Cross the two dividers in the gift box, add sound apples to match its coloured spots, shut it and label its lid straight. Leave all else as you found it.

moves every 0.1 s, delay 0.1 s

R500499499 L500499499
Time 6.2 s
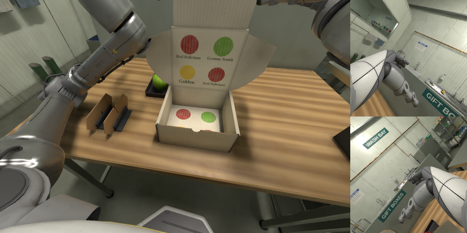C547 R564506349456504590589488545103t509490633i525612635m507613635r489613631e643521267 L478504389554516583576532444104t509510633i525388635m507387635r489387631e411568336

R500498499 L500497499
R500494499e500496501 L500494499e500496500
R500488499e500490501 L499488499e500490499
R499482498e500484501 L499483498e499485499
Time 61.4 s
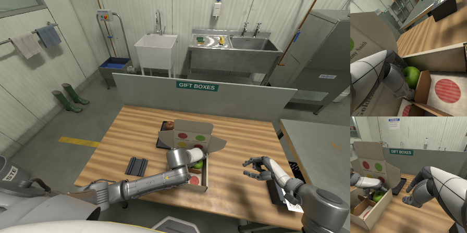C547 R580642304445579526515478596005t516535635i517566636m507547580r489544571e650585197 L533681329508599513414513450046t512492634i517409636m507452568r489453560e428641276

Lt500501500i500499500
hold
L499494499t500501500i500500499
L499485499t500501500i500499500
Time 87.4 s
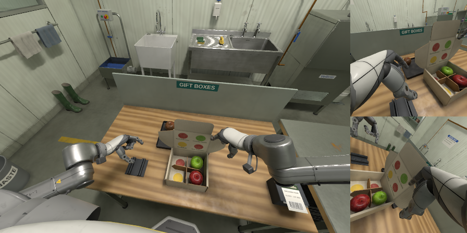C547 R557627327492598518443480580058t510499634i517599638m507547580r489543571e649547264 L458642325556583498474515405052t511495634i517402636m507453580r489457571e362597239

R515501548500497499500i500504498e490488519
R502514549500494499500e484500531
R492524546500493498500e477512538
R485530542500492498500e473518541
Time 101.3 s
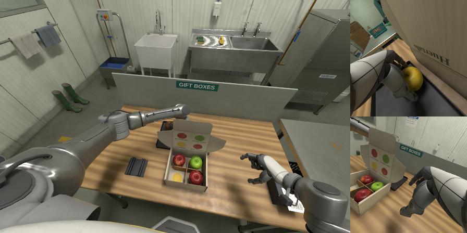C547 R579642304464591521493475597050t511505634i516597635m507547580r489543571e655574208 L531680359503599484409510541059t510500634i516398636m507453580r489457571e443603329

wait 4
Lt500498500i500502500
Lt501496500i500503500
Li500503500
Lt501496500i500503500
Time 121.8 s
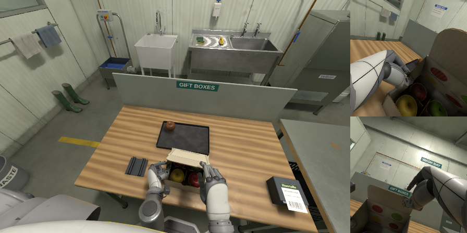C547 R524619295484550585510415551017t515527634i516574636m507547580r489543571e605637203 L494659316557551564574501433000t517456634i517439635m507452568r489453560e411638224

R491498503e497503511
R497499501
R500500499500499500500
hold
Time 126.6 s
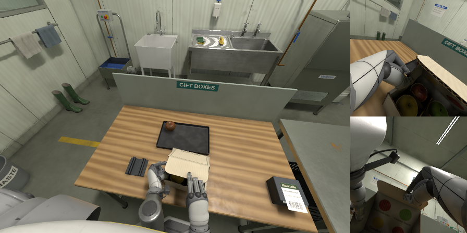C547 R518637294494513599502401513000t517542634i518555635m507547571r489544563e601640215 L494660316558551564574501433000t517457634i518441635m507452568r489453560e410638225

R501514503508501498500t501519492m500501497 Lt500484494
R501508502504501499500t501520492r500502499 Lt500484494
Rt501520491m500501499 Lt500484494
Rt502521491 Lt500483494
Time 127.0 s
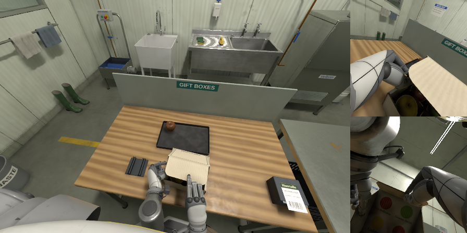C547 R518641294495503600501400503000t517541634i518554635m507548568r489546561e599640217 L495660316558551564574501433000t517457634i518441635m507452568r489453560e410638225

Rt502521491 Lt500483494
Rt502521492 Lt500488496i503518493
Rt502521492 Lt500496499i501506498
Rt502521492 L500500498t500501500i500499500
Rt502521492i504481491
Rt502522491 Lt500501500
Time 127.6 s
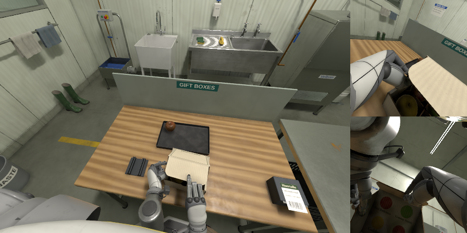C547 R518641294495503600501400503000t517540634i518554635m507548568r489547560e599640217 L495660316558551563574501432000t517459634i517438635m507452568r489453560e410638225

Rt502522491 Li500500499
Rt502522491 Lt500503499i500498499
Rt502522491 Lt499508500i499493500m500501503r500501503
Rt502522491 Lt498512500i499489500m500503505r500503506
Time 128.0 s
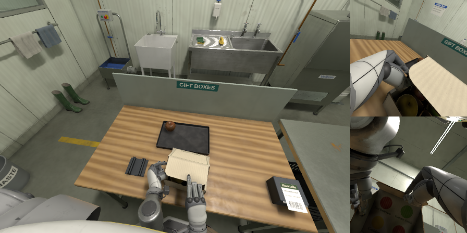C547 R518641294495503600501400503000t517540634i518554635m507548568r489547560e599640217 L495660316558551563573500432002t517462633i517436635m507452569r489453561e410638225

Rt502522491 Lm500501508r500503507
Rt502522491 L499500498m500500505r500502507
Rt502522491 L497501491m500500503
Rt502522491 L495502482i500500501m500500502r500500503
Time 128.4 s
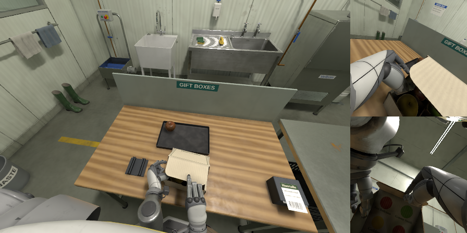C547 R518641294495503600501400503000t517540634i518554635m507548568r489547560e599640217 L494660315558551563573500432015t515471634i516426635m507453576r489457569e410638224

Rt502522491 L494502476m500500502
Rt502522491 L493502475500501500500m500500502r500500501e487490487
Rt502522491 L491497484498506502500m500500502
Rt502522491 L489490497497511505500m500500502
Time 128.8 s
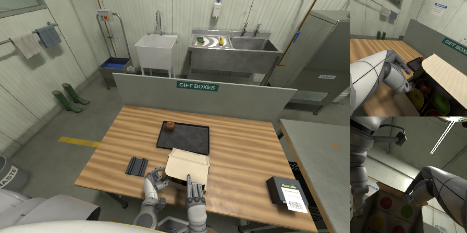C547 R518641294495503600501400503000t517540634i518554635m507548568r489547560e599641218 L491661306560553561571500430016t515472634i516426636m507454578r489457571e403633219

Rt502522491 L485480513495515507500
Rt502522491 L482472525494516507500m499499502e460484539
Rt502522491 L484471538494516507500e461484557
Rt502522491 L489476546494516507500e467483570
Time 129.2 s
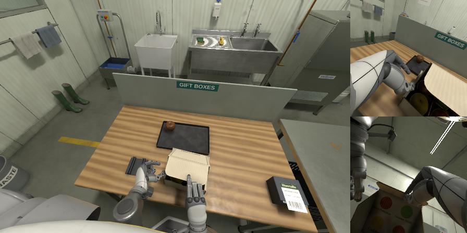C547 R518641294495503600501400503000t517540634i518554635m507548568r489547560e600640218 L485651314566563542554500416016t515472634i517426636m507453580r489457571e388627234

Rt502522491 L499484551494516508500e478484578
Rt502522491 L510491551493516508500e490484582
Rt502522491 L523497547493515508500e505488582
Rt502522491 L534501541492514508500e517491578
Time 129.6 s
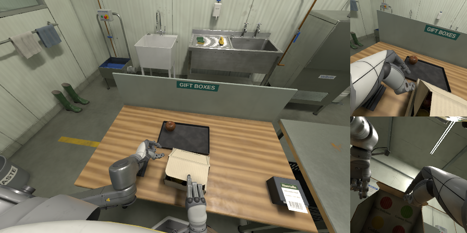C547 R518641294495503600501400503000t517540634i518554635m507548568r489547560e600640217 L488648334566573520533496406016t515472634i517426636m506453580r489457571e383621267

Rt502522491 L540504532492514508500e525493570
R500501501t502522491 L540504523492514507500e527492560
R499506498500501500500t502522491 L530505511493512507500
R498510494500502500500t502522491 L519505502494510505500
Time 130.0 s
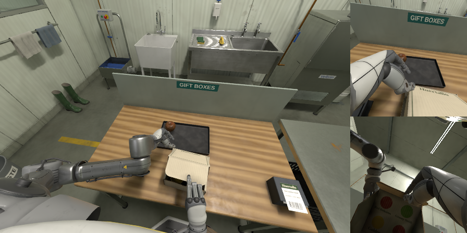C547 R518642293495503600501400503000t517540634i518554635m507548568r489547560e598641216 L503650343560580500515488402016t515472634i517426636m506453580r489457571e393618291

R498512493501502499500t502522491 L508506495497506503500
R498512493t502522491 L502507491499503501500
R499513495t502522491 L501509488
R499513496500500500500t502522491 L502510487
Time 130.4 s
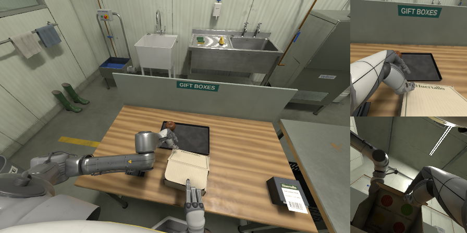C547 R517646291497501600500400501000t517540634i518554635m507548568r489547560e597641216 L505653341557582494509486401016t515472634i517426636m506453580r489457571e394617294

R499513497501500500500t502522491 L502509487
R500512498t502522491 L502508489
R500508500t502522491 L501505493
R500503501499501500500t502522491i504482491
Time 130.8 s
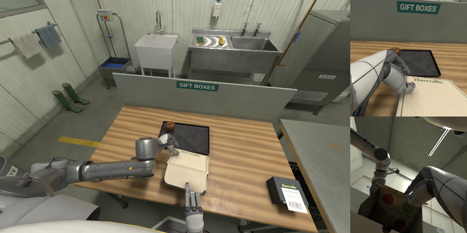C547 R517651289496499600500400499000t517540634i518554635m507548568r489547560e594642216 L506657336557582494509486401016t515472634i517426636m506453580r489457571e395621289

Rt502523491
Rt502523491i503482492 Lt500501501
Rt502523491
Rt502523491
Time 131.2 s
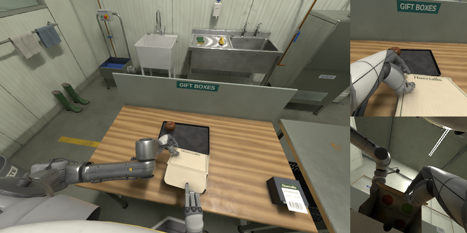C547 R517652289496500600500400500000t517540634i519554635m507548568r489547560e594642215 L506657336557582493509486401016t515471634i517426636m506453580r489457571e395621289

Rt502522491 L501499499
Rt502522491 Lt500502500
Rt502522491
Rt502522491
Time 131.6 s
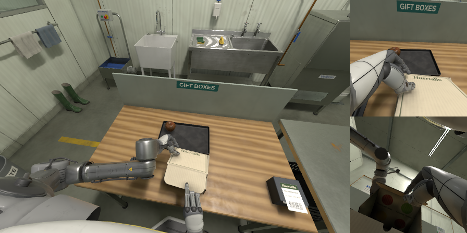C547 R517652289497500600500400500000t517540634i520554635m507548568r489547560e594642215 L506657336557582493509486401016t515472634i517426636m506453580r489457571e395621289

Rt502522491
Rt502522491
R500504502498500500500t501512496i500490496 L500502499
R498512503494500501500t500501500i500499500 L500505499e500499502
R498518505490501502500t500499500i501500500 L500507499e500500502
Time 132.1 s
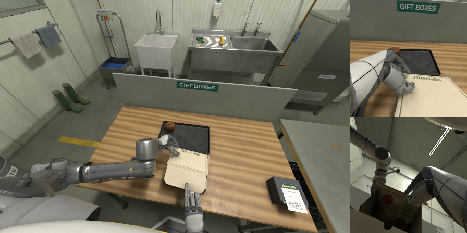C547 R516654290496503600500400503000t517539634i519555635m507548568r489547560e593643215 L506657336557582493509486401015t515471634i517426636m506453580r489457571e395620289

R499518508487501502500i501501500 Le501501500
R502515509486500502500t500501499 L500503499t499505501
R503513509485500502500t500502499i500500499 L500502498500500501500t499506501
R503512509484501503500t500500499i500504499m500500501 L500502497t499507501
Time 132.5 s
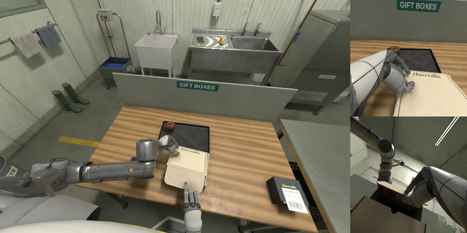C547 R516661292496521598503402521004t516533635i520557636m507548568r489547560e593643212 L506659336557582493509486401014t515469634i517426636m506453580r489457571e395620289

R503511508483501503500t500498499i499512499m500499506r500498505
R502510506484500503500t499494498i498517499r500497507 L500502498t499506501
R502509505485500502500t499492499i497519499m500500507r500497507 L500502498
R502507503486500502500t499494500i496514499m500500506r500499506 L500501498
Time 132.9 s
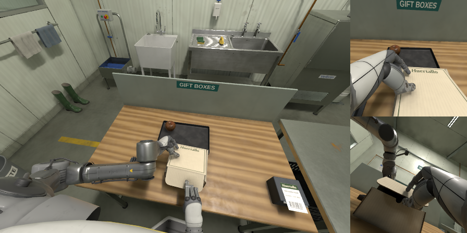C547 R517666295495541591507409542018t515527634i518574634m507547574r489544567e594642208 L506660335557582493509486401020t514476635i517426636m506453580r489457571e395621288

R502505501487500502500t500499500i496508499m500500505 L500501498t500499500
R501503500488501502500t501502500i497502500 L500501498t501497500
R500503500489501502500t500503501i498499501m500500502r500500501 L500502498
R500503498491500502500i499496501 L499502498t501497500
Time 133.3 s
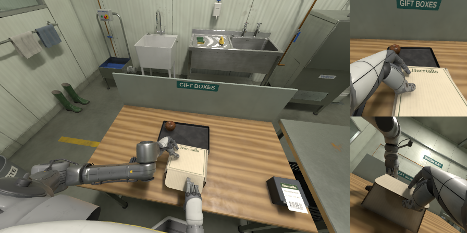C547 R517669295494557582510418557023t515526634i515582634m507547579r489544571e594641203 L506661335557582493509486401018t514474635i517426636m506453580r489457571e395621288

R500503497494500502500t500502500i500502501 L499502497
R499503496496500501500t501511497i502492499m500500498r500500498 L500501498
R499503495497500501500t501519494i503482497m500500496r500500497 L501501498
R499502495t502520494i504478496r500500497
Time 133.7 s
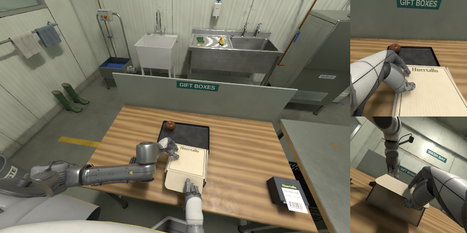C547 R517670293493562578511423562014t516533633i516579634m507547578r489544569e594641201 L506662334557582493509486401016t515472635i517426636m506453580r489457571e395622287

R500500497499500500500t501515495m500500497r500500497
R500500500t500513496i502483496m500500497r500500497
Rt500511497m500500497r500500497
Rt499511497i501485496m500500497r500501497
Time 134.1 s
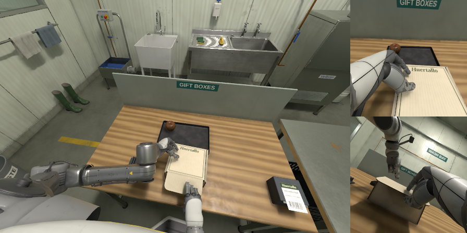C547 R517670292493562578511423563002t517541630i518571634m507547574r489544565e594641201 L506662335557582493509486401016t515472635i517426636m506453580r489457571e395622287

Rt500511498i501487497m500500497r500501497
Rt499510498i501488497m500500497r500501497
Rt499505499i501492498m500500497r500501497
Rt498500500i500496499m500501497
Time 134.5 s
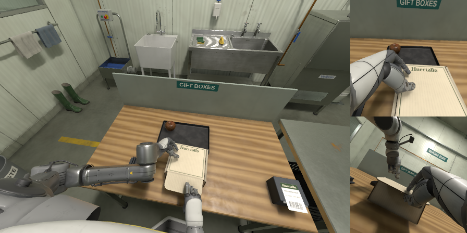C547 R517670292493562578511423563001t517542631i517570634m507547570r489545562e594641200 L506662335557582493509486401016t515472635i517426636m506453580r489457571e395622287

Rt498497501i500500501r500501499 L499492502t500503500i500497500
Rt498496502i499502501m500501500r500501500 L499483507t499506499i500494499
Rt499497502i500504501m500500502r500500502 L500479511498504500500t499509499i500491499
Rt499498501m500499504r500499503 L502482512495510500500t498510500i499490500
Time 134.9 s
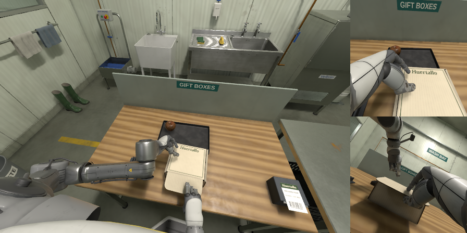C547 R517670292493563578511423563009t516535634i517572635m507548569r489546561e594641201 L505656337557582492507485401025t514478634i517421635m506453581r489457571e394619291

Ri500503500m500499504r500499504 L506486514493515500500t499507500
Ri499502500m500499504r500499504 L510488518493518500500e499462543
Rt500499500i499502500m500500504r500499504 L515490522494519500500e505461545
L517492525494519500500
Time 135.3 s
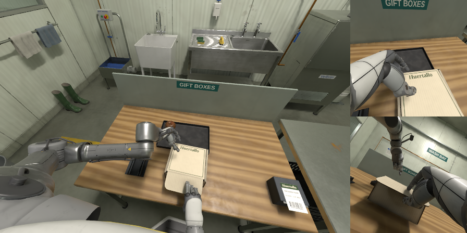C547 R517670292493563578511423563011t516533634i516575635m507547574r489544566e594641200 L509652343552580471484476404035t513484634i516414636m506453581r489457571e394605307

R501494498t501500500m500500503r500500502 L518495525496520499500
R500486497501499500500r500500502 L517496523498520498500
R500480497502498500500t499496500m500500502 L515498520500520498500
R500478497502497500500t499494500i500498500m500500503r500499503 L513500517502519497500
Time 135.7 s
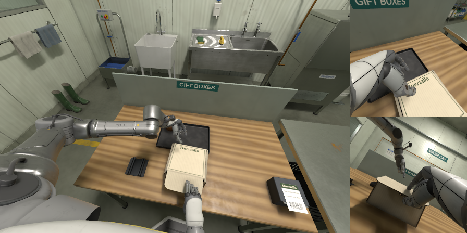C547 R516666292492562578510422562012t516533634i516576635m507547577r489544569e595640199 L516651352543578454457472414035t513484634i516414636m506453581r489457571e401592321

R501477499502498500500 L512502514504519496500
R501476500503498500500m500500502 L510503511506518496500
R501477502504499499500 L508503508507518495500
R501477504504500499500 L508504505508518494500
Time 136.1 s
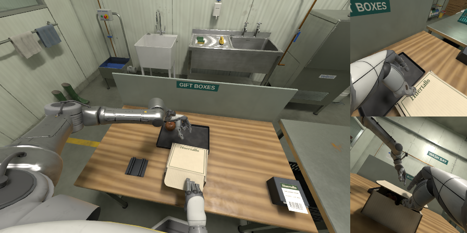C547 R517656292490559580508420560017t515527634i516575635m507546579r489543571e598639199 L520652357534579449434481427035t513484634i516414636m506453581r489457571e407586329

R501477505504500500500 L508504503508517494500
R502477506504500500500 L507504501509517494500
R503478507504500499500e504500510 L507504499509517494500
R502478508505500499500 L507505497510517494500
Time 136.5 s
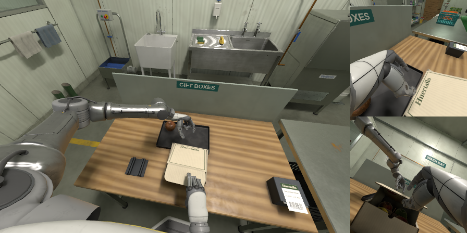C547 R517647295491555583507417556017t515527634i516575635m507546579r489543571e598639201 L523654358529582450417496445035t513484634i516414636m506453581r489457571e412586331

R502480508506500500500 L508506496510516493500
R503480510506500500500 L508506496510516493500
R503481510505500499500 L506506495510516493500
R502482509505500499500 L506505495510516493500
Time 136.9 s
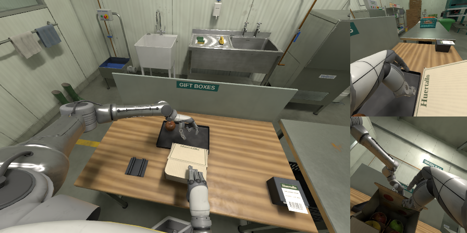C547 R518638300492549587507413550017t515527634i516575635m507546579r489543571e599640205 L525657357526586456407511466035t513484634i516414636m506453581r489457571e416591330

R501487506 L506506495510516493500
R501494502502500500500 L505506495510516493500
Rt500501500 L504507494510516493500
L503507495510516493500
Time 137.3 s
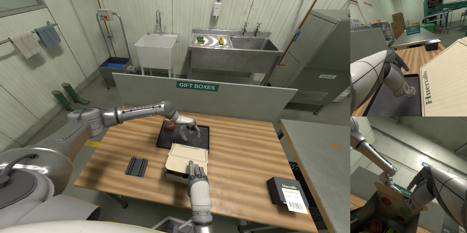C547 R519635301492546588506412547017t515527634i516575635m507546579r489543571e599640206 L527661356526589463403524491035t513484634i516414636m506453581r489457571e421597328

L503508495509515493500
L502508496509514493500
L500509496507511495500
Rt500501500 L499512496504507498500
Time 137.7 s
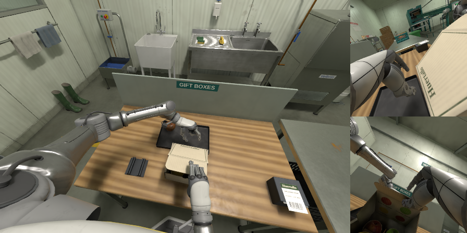C547 R519635301492546588506412547017t515527634i516575635m507546579r489543571e599640206 L528664355528591468407533513035t513484634i516414636m506453581r489457571e425602326

L499517496e508506498
Rt500502500 L500521495e508508497
L499521495e508510495
L499520495501500500500e507510494
